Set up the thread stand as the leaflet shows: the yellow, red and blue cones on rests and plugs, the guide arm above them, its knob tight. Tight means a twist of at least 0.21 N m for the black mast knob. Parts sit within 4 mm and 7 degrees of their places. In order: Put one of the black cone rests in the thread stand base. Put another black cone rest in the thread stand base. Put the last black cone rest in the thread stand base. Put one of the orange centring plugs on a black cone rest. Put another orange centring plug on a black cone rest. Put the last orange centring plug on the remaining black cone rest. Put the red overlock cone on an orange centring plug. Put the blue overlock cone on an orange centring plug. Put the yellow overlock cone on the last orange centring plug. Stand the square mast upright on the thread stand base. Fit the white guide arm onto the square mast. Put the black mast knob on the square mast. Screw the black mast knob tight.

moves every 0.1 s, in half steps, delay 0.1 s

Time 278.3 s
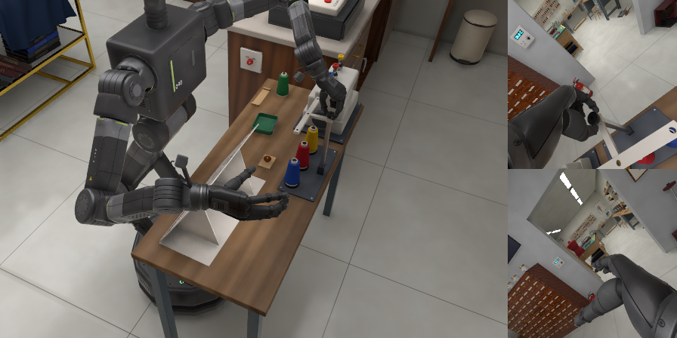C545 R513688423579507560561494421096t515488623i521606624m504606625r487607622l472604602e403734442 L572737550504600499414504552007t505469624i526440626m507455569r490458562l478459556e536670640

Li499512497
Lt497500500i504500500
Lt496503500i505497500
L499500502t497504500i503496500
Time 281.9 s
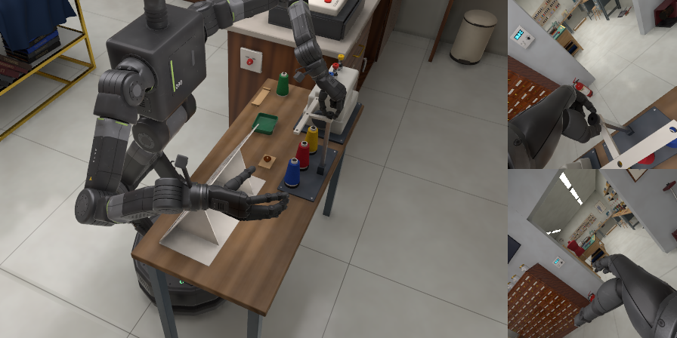C545 R513688423579507560561494421096t515488623i521606624m504606625r487607622l472604602e403734442 L572737550504600499414504552012t511472625i519436626m507455569r490458562l478459556e536670640

Lt497486498i505513497
Lt498486498i503513496
Li500513496
Lt496498500i503503500
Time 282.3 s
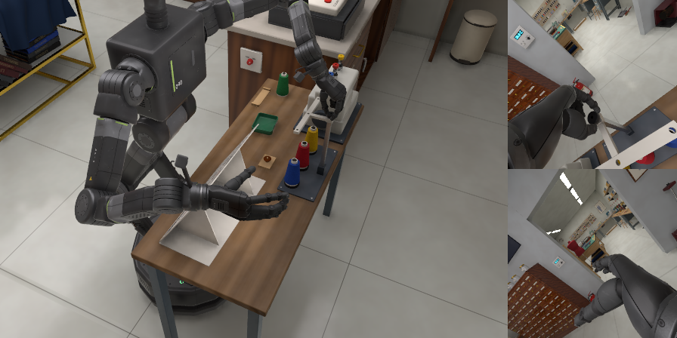C545 R513688423579507560561494421096t515488623i521606624m504606625r487607622l472604602e403734442 L572737550504600499414504552004t503467624i528441625m507455569r490458562l478459556e536670640

Lt495501500i503500500
Lt495502500i505498500
Lt498503500i502496500
Lt505507500i496493500
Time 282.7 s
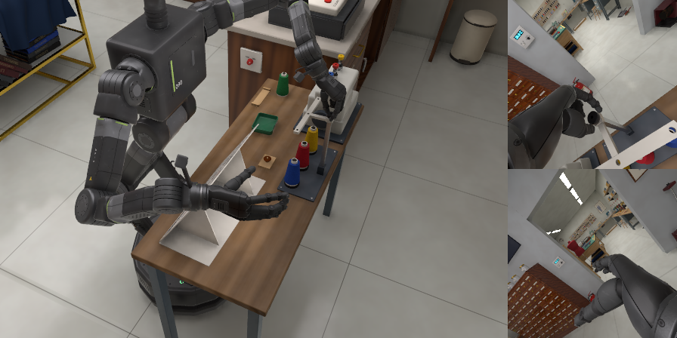C545 R513688423579507560561494421096t515488623i521606624m504606625r487607622l472604602e403734442 L572737550504600499414504552007t498469624i532440626m507455569r490458562l478459556e536670640

Lt513508500i488492500
Lt517507500i484494500
Lt513503500i488498500
Lt507496499i494504499
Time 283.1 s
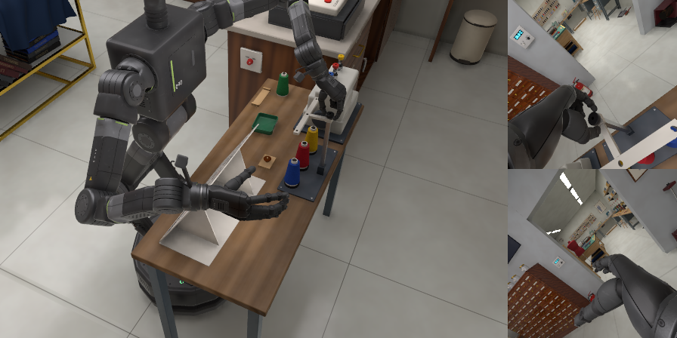C545 R513688423579507560561494421096t515488623i521606624m504606625r487607622l472604602e403734442 L572737550504600499414504552019t515477625i516432626m507455569r490458562l478459556e536670640

Lt502490498i499510498
Lt501487498i502513498
Lt498490498i502512498
Lt497490498
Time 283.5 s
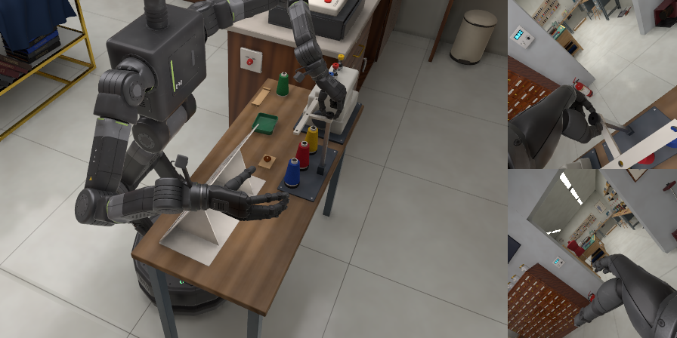C545 R513688423579507560561494421096t515488623i521606624m504606625r487607622l472604602e403734442 L572737550504600499414504552013t517473624i515435626m507455569r490458562l478459556e536670640

Lt496490498i503511497
Lt495489498i504512497
Lt495488498i506512496
Lt495486498i505513496
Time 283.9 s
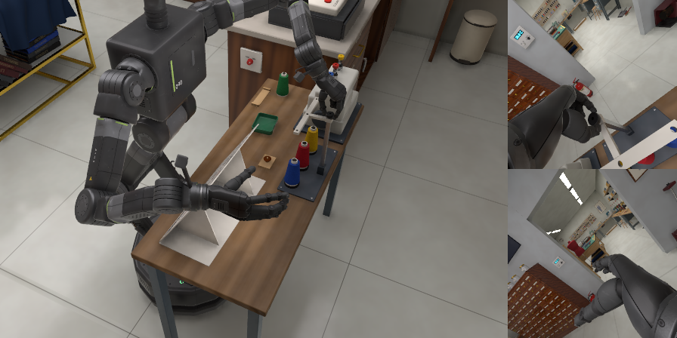C545 R513688423579507560561494421096t515488623i521606624m504606625r487607622l472604602e403734442 L572737550504600499414504552012t512473625i519436626m507455569r490458562l478459556e536670640

L499500502t497486498i504513496
Lt499486498i502513497
Lt501487498i500513497
Lt496499500i503502500
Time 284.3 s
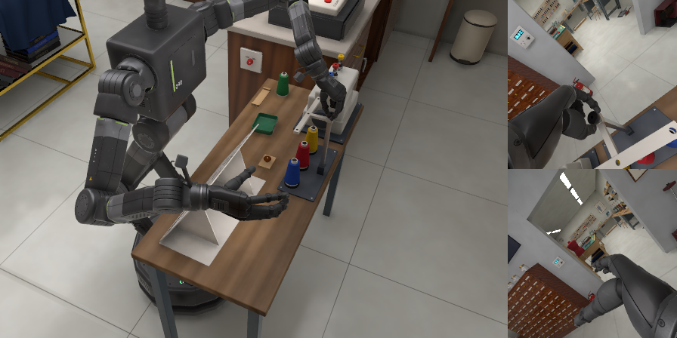C545 R513688423579507560561494421096t515488623i521606624m504606625r487607622l472604602e403734442 L572737550504600499414504551003t502467624i529442625m507455569r490458562l478459556e536670640

Lt495502500i504498500
Lt496503500i503496500
Lt502506500i499494500
Lt510508500i491492500
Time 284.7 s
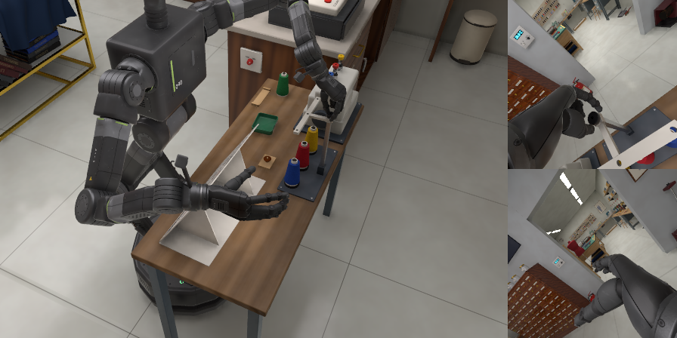C545 R513688423579507560561494421096t515488623i521606624m504606625r487607622l472604602e403734442 L572737550504600499414504552008t498470624i531439625m507455569r490458562l478459556e536670640

Lt516508500i485493500
Lt515506500i486495500
Lt510499500i492502500
Lt504492499i498508499
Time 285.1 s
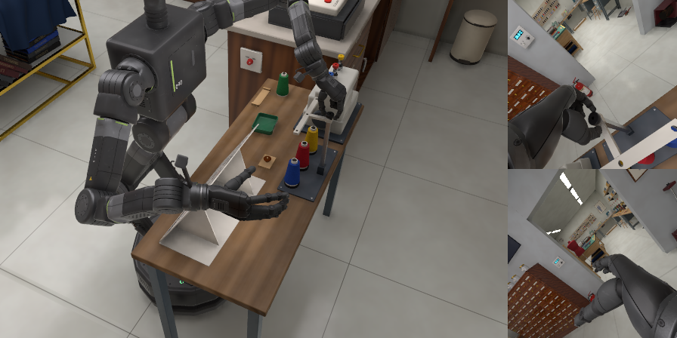C545 R513688423579507560561494421096t515488623i521606624m504606625r487607622l472604602e403734442 L572737550504600499414504552019t516477624i515432626m507455569r490458562l478459556e536670640

Lt501487498i501513498
Lt498489498i502512497
Lt497490498
Lt497490498i503511497
